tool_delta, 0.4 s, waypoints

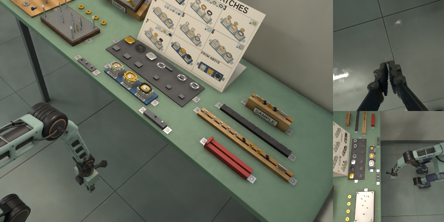R -216 1368 592, 0 100 0, 74 0 -67, 5. Base. Camera 1616, 8 78 62, 99 -11 0

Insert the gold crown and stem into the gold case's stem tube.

R500500405500500500495
